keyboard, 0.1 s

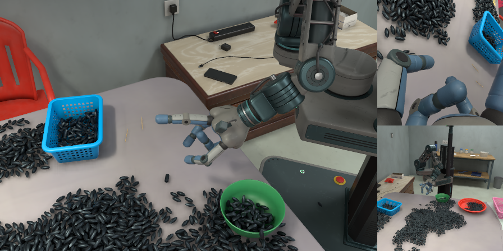R 3 668 629, -77 64 -5, -6 0 100, 34, tips 0 -26 157, 124 0 138, 0 26 158, 23 0 98. Camera 1488, 0 68 73, 100 0 0

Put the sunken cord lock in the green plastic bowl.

> a1 f8 s2 e1 l1
